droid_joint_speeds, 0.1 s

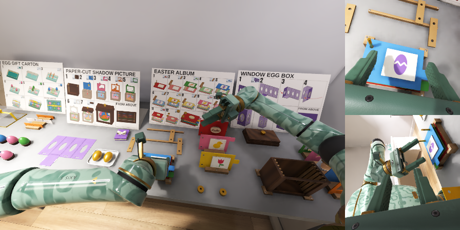R joints 43 63 -30 87 -66 101 -39, 469 -283 189, -6 98 -20, 23 -18 -96, 37. L joints 84 12 -96 120 57 -98 -68, 447 -76 88, 61 -35 -71, -49 -87 0, 80. Torso joints 262. Base. Head -22 39. Camera 178 -33 508, 72 -29 -63, -38 -93 0

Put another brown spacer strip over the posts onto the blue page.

[0.50, -0.41, -0.36, -0.01, -0.67, -0.15, -0.03, 0.58, 0.38, 0.33, 0.30, 0.45, 0.61, -0.21, 0.04, 0.27, 0.000, 0.000, 0.000, 0.00, 0.00, 0.00]
